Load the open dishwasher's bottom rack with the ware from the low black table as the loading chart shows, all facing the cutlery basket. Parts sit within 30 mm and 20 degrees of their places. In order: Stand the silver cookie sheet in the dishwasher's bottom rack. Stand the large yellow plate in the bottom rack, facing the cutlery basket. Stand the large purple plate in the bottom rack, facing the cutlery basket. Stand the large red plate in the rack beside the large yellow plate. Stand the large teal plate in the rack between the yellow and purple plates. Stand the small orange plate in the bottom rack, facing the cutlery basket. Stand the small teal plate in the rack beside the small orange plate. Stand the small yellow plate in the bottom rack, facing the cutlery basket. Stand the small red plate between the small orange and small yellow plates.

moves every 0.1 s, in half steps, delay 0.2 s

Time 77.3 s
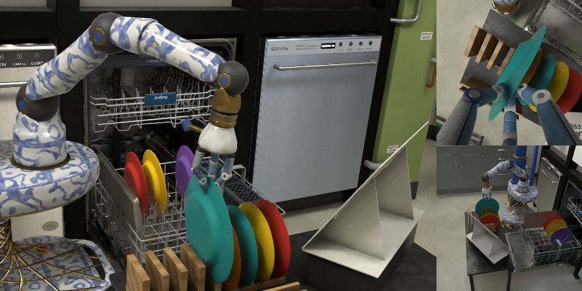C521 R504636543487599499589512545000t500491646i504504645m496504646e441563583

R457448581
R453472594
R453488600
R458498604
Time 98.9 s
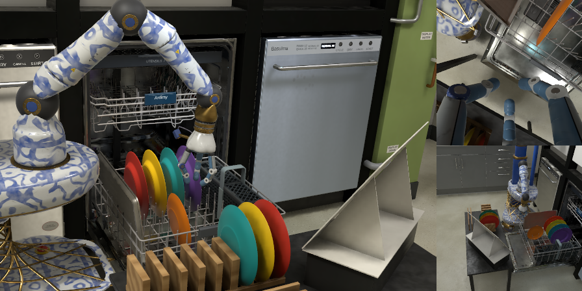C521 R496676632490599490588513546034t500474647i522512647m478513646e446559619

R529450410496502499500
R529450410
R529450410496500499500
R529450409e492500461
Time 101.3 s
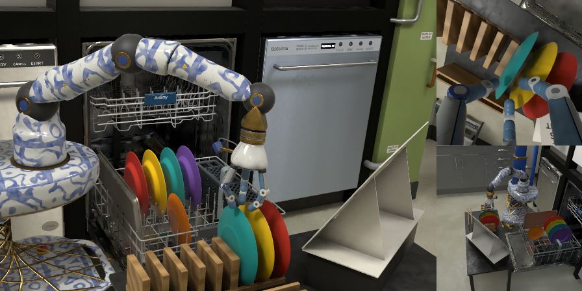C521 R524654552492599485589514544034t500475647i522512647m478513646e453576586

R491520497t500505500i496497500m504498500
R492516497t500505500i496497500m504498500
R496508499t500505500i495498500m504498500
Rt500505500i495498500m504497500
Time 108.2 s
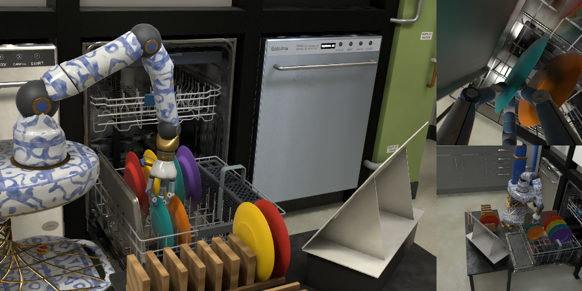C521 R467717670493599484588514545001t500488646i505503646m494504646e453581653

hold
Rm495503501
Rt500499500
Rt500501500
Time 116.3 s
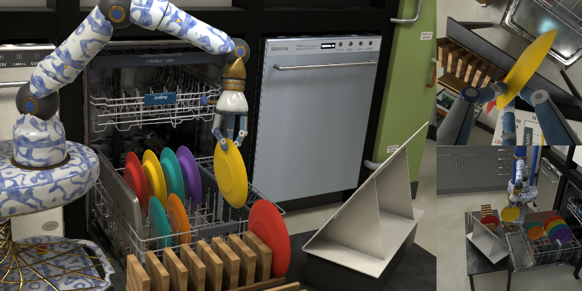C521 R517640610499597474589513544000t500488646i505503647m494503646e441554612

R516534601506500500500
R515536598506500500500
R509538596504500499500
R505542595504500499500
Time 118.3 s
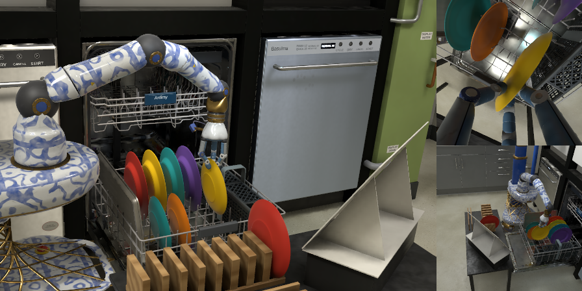C521 R508689690499598482589509545000t500488646i505503647m494503646e456588653

R502506501
R503516503500498500500
R505532504500496500500
R507544504500496500500
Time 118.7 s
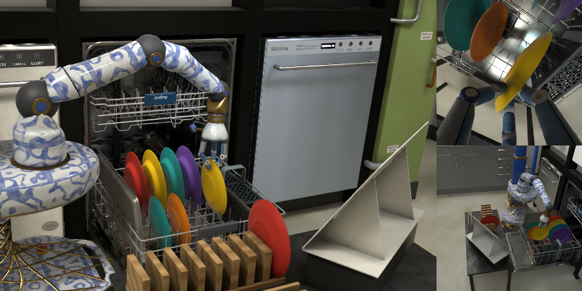C521 R508690690499598482589509545000t500488646i505503647m494503646e456588653

R509550505
R512548508
R514546509
R514542507
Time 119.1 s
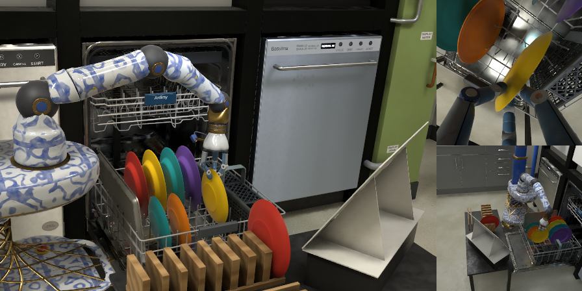C521 R510700691499598482588509547000t500488646i505503647m494503646e458596655

R511538504
R506534502
R504530501
R502530501
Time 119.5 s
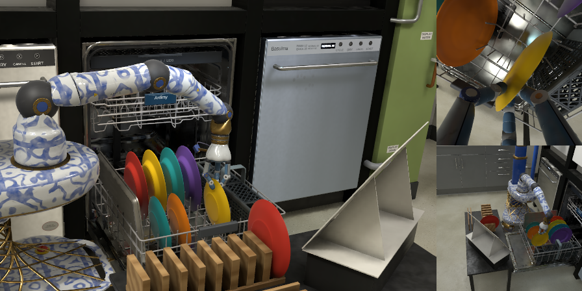C521 R513710693499598482588509547000t500488646i504503647m494503646e459607658

R501526503
R499520502t500512494
R500510500t500507496i491495493m509495493
Rt500496499i505503498m496503498
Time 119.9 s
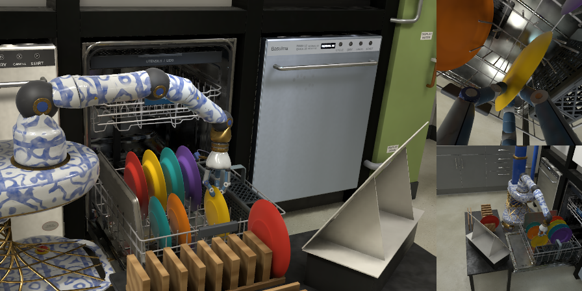C521 R513716693499598482588509547000t500488646i505503647m494503646e459614659

Rt500489500i515509500m487508500
Rt500489501i515508501m486508501
Rt500491501
hold
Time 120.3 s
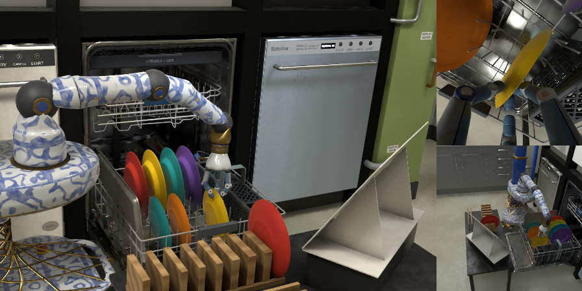C521 R513717693500598482588509547017t500480646i512507646m487508645e459615659

Rt500499500
Rt500501500i501501500
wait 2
R500486500
R503468499t500499500i501501500m499500500
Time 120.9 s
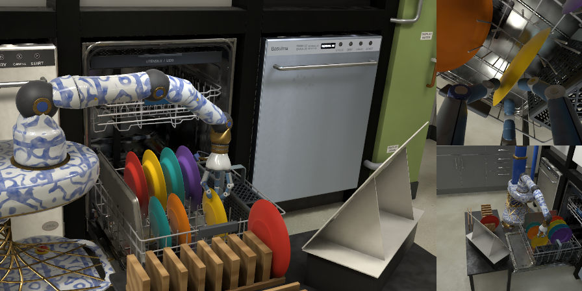C521 R513717693500598482588509547032t500476647i521512647m479512646e459615659

R505440491e504450482
R508422477498500499500e505434474
R512418453496500499500i501500500
R515426431494500500500
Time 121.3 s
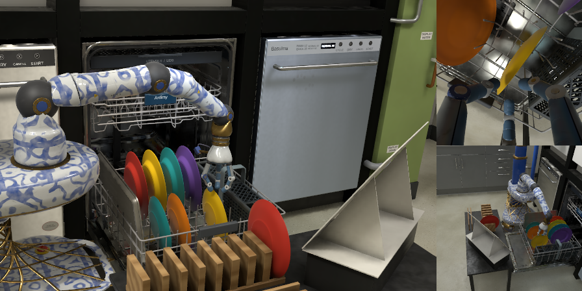C521 R514708692500598482588509547034t500475647i521513647m478512646e459609657

R517436415492500499500
R517446408492500497500
R517448407492500497500
R517448407492500499500
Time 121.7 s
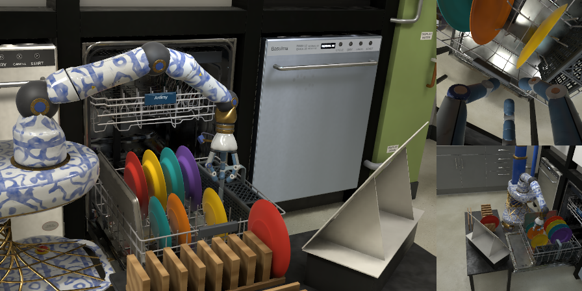C521 R517693676501598478588509547034t500475647i522513647m478512646e460592649

R517448407492500499500
R518450405492500499500
R517450407492500497500
R517450407491500497500
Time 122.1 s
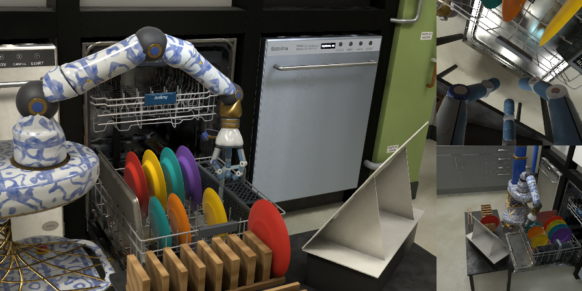C521 R521681655503596473588510547034t500475647i522513647m478512646e458580639

R517448407490500499500e492470457
R517448407492502499500
R517450407492502497500
R517450407492500497500
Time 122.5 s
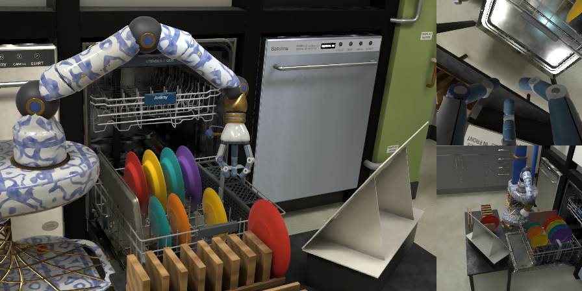C521 R524670634505594467588512546034t500475647i522513647m478512646e456572629

R517450407492500497500
R517450407491500497500
R520454405491500497500
R522456404492500497500
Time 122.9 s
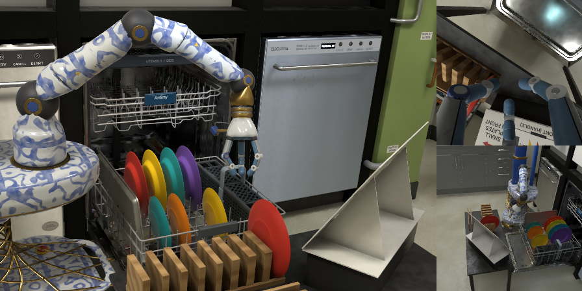C521 R528658610507592461589512545034t500475647i522513647m478512646e452565619

R528464402494500498500
R530474400494500498500
R535484398
R538490401496500499500
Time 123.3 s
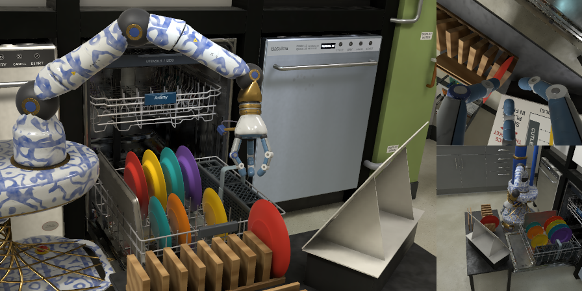C521 R533650591508590458589513544034t500475647i522513647m478512646e452565614

R541500406
R539506418
R529508440
R519506462
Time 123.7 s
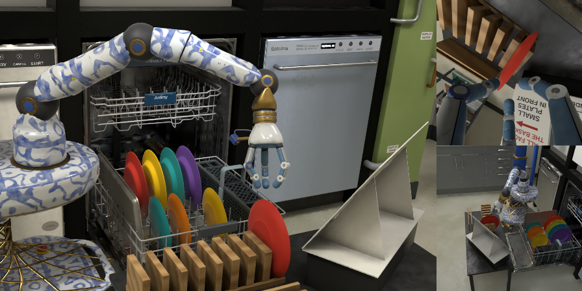C521 R542649568508590456589514544034t500475647i522513647m478512646e458576603

R510502482
hold
R499498502498500499500
hold
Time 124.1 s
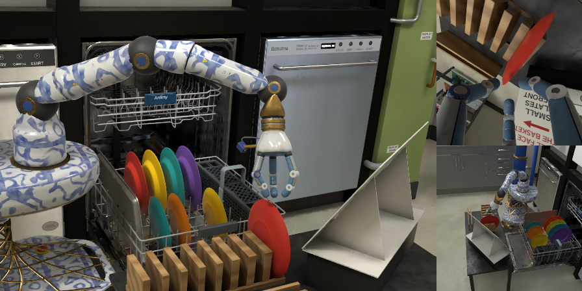C521 R545650563508590456589514544034t500475647i522513647m478512646e460580601

R500502500
R500508500
R498516499
R496528499
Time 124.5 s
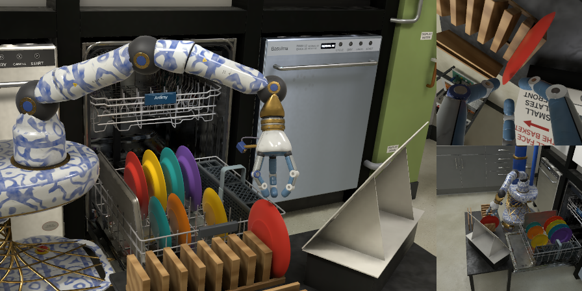C521 R545650563508589456589514544034t500475647i522513647m478512646e460580601

R496534499t500503500i497498500m502499500
R494534498t500505500i495497500m504498500
R492528497t500505500i495497500m504498500e499500491
R491520497t500505500i495497500m504498500e497498490
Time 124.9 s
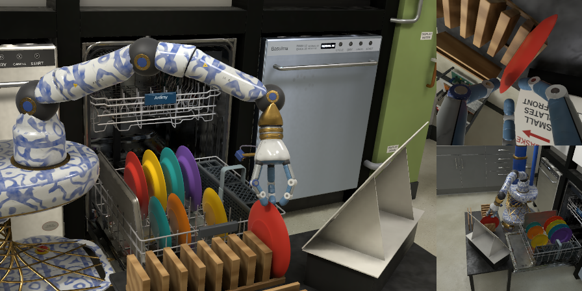C521 R544656563508589455589514544032t500476647i521512647m479512646e461581601

R493514496t500505500i495497500m504498500
R496508499t500505500i495497500m504498500
Rt500505500i495497500m504498500
Rt500505500i495497499m504497500
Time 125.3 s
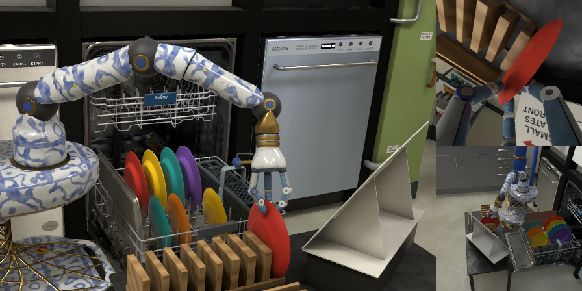C521 R542661562508589455589514544019t500483647i515508647m484509647e460581600

R500500500t500505500i494497499m504497500
Rt500501500i495497500m504497500
Ri496498500m505497500
Ri500500499m505496499
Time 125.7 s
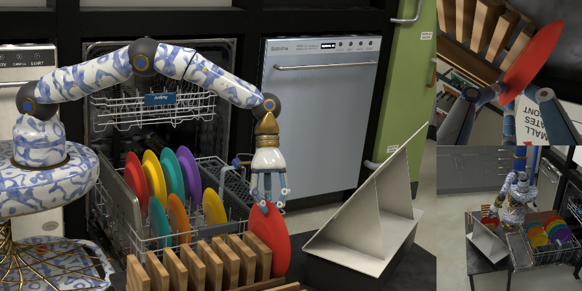C521 R542661562508589455589514544009t500488647i509505647m488508647e460581600

Rt500500499i501500499m506496499
Rm506496499
Rt500504498i497498499m503498498
Rt500509496i491495495m508495494
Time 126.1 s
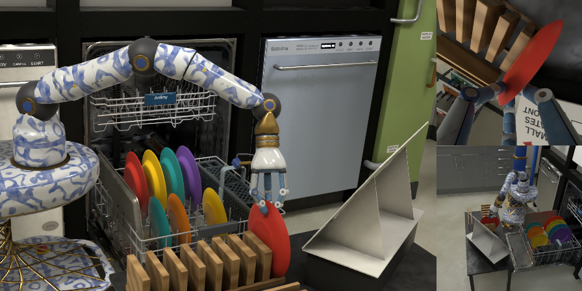C521 R542661562508589455589514544005t500486647i508505646m492505647e460581600

Rt500514494i485492491m513492490
R500498500t500514493i484491490m515490489
R500488500
R499474502
R499452502
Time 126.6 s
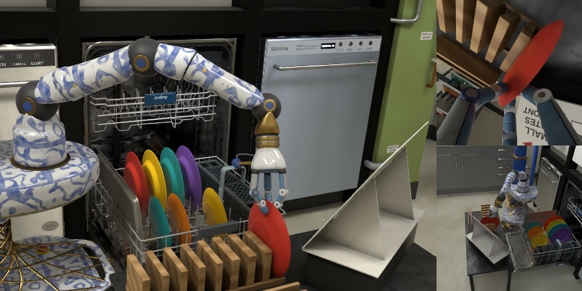C521 R542661562508589455589514544001t500488646i506504645m495505646e460581600

R498432506
R493410514
R486406529
R475424547
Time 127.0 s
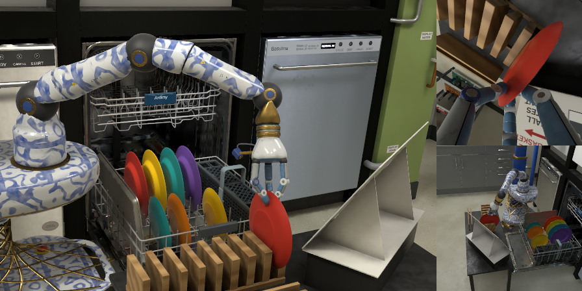C521 R542652563508589456589514544001t500488646i506503646m495504646e458577600

R467448565
R459472581
R457492593502502501500m514491490
R457506599505502504500
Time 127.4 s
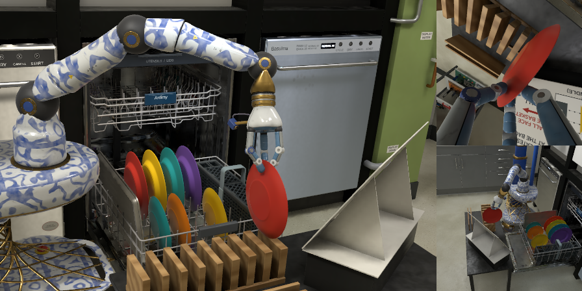C521 R537636572508589455589514544001t500488646i506504646m495504646e452566605

R459514600507500504500
R462520599507500504500e488484523
R464526600509502505500
R468530599511502506500
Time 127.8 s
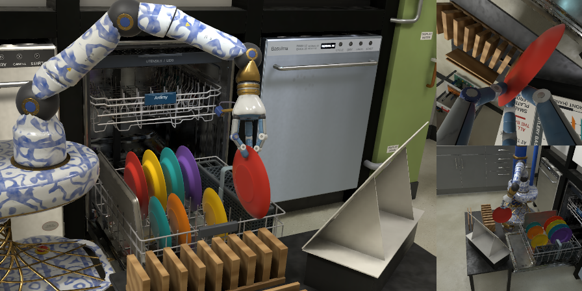C521 R528637593507590458589513544001t500488646i506503646m494504646e446558614

R468534599511502506500
R469536597511502506500
R471536598513502506500
R469540595511502506500
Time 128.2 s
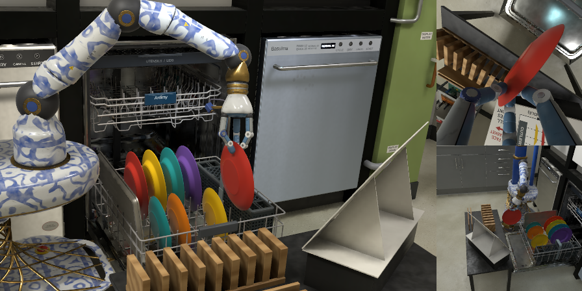C521 R521644615504593464589513544001t500488646i506503646m494504646e445557619

R468544593509500505500
R466548592509500505500
R467550588507500504500
R464554585506500502500
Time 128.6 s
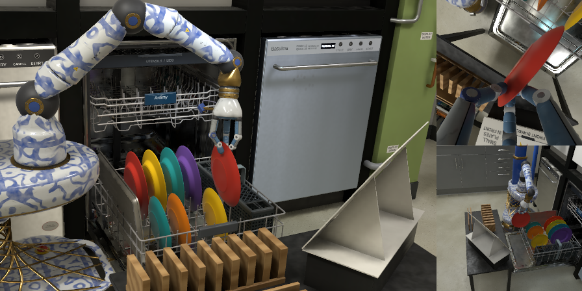C521 R515653637500596471589514544001t500488646i506503646m494504646e446560626

R463556582506502502500
R464560581e514530534
R464564579504500501500
R463564576
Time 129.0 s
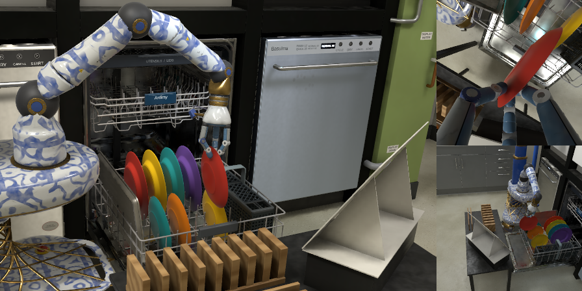C521 R507666656497597475589514544001t500488646i506503646m495504646e449565635

R463564572
R468558561
R474546550
R482530534
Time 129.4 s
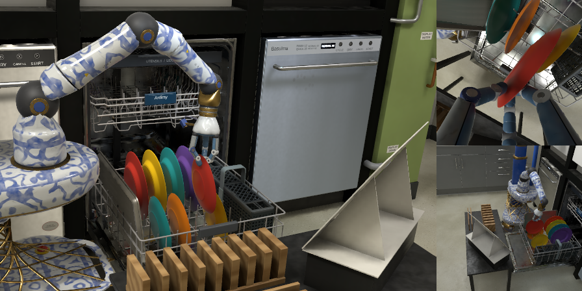C521 R499681673497597476589514544001t500488646i506503646m495504646e451573644

R488518521
hold
R499500502
hold
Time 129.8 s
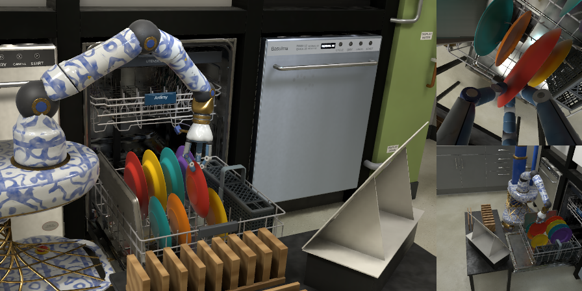C521 R495689681497597476589514544001t500488646i506503646m495504646e452578651

hold
R500504500500498500500
R500514500500494500500
R502530501500492500500
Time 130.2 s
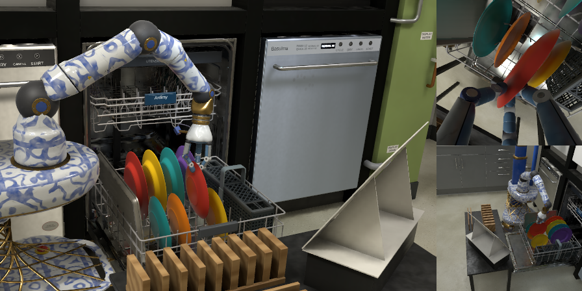C521 R495689682497597476589514544001t500488646i506503646m495504646e452578651

R502544501500494500500
R505550504502496501500
R511546506
R512544508
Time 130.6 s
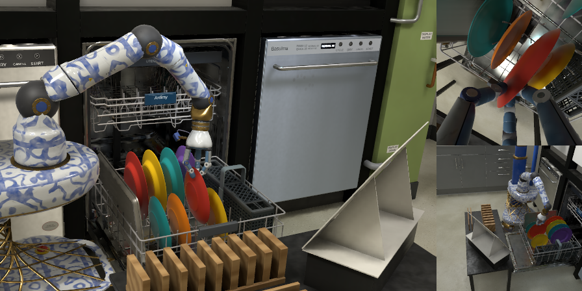C521 R495696682498597476587514548001t500488646i506504646m495504646e453582652

R510542508
R507536504
R506532502
R504532501
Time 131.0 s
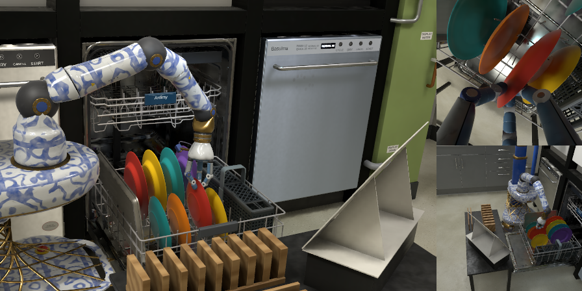C521 R498707683498597476586514549001t500488646i506504646m495504646e456591655

R502530501
R502524501
R500518500i486492490
R500508500t500507496i493495494m507495494
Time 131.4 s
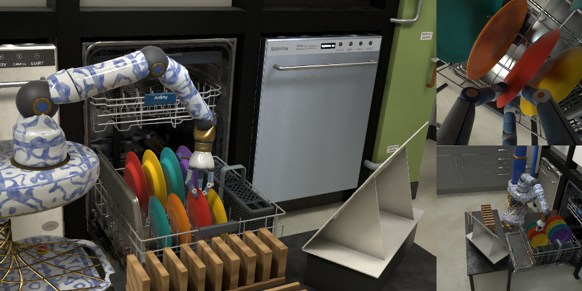C521 R499714684498597476586514549001t500488646i506504646m495504646e458598657

Rt500496499i505503499m495502499
R500498500t500489500i514508501m486507501
Rt500488501i514508502m486507502
Rt500491501m488506502
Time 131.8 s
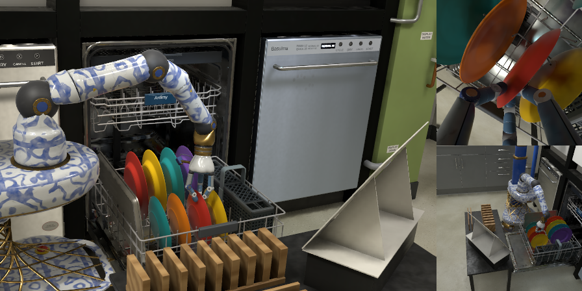C521 R499717683498597476586514549003t500487646i507504645m494505645e458600657

Rt500497500m495503500
Ri502501500m498501500
hold
hold
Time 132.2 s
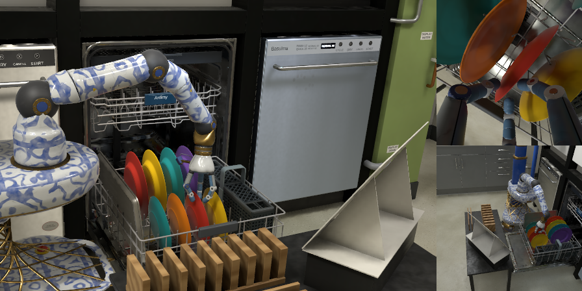C521 R499717684498597476586514549031t500476646i520512647m480512647e458600657

R500490500
R502480501
R503460499
R506442496t500497500i503501500m497502500e497460484
R512426485t500491500i508504500m492504500e496450473
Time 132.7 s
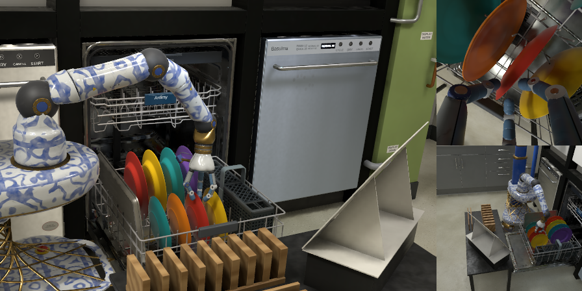C521 R499715684498597476586513549032t500476646i521512647m479512647e458598657

R518418472i507504500m493504500e494444468
R521414458e492440461
R525420447e493446458
R527424440e494452456
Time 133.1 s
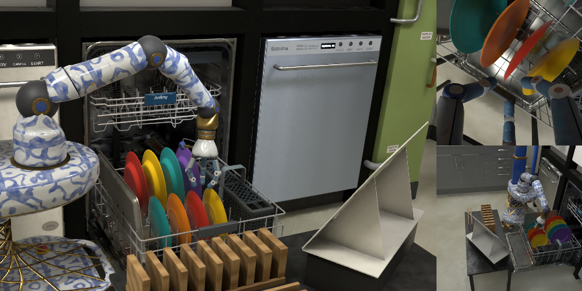C521 R501699680498597477586513549045t500469646i526515647m474515647e456587651

R527428441e492456457
R523438451e493466464
R518452460e495476473
R514466473498500499500e496484482
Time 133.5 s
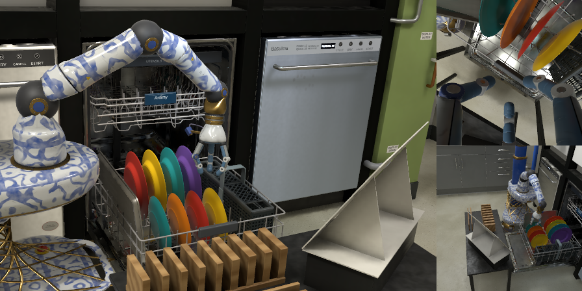C521 R507682668498597477586513549049t500467646i528516647m472516647e454575642

R508480484
R504490493
hold
R500500500
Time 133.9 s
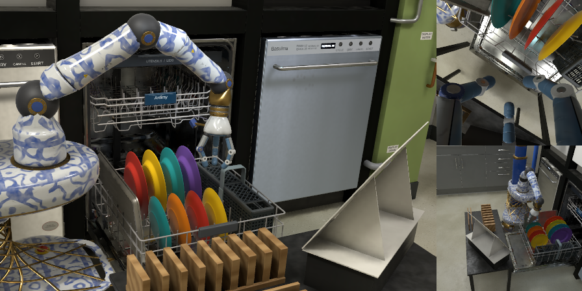C521 R510675662498597476586513549049t500467646i528516647m472516647e453571637

hold
hold
hold
hold
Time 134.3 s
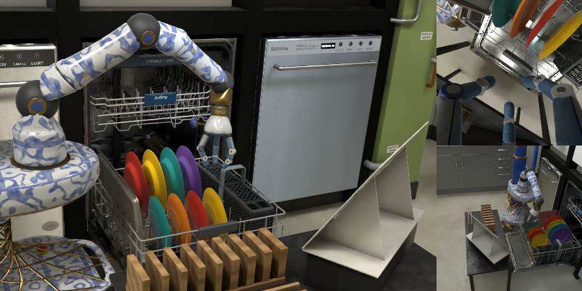C521 R510674661498597476586514549049t500467646i528516647m472516647e453571637

hold
hold
hold
hold
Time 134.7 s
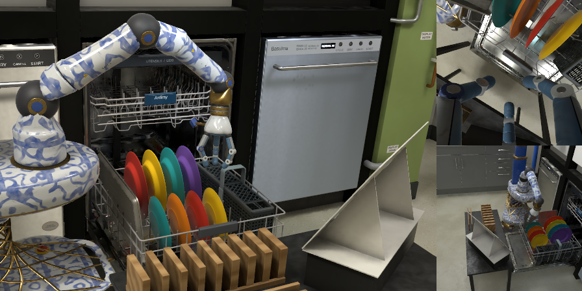C521 R510674661498597476586514549049t500467646i528516647m472516647e453571637

done
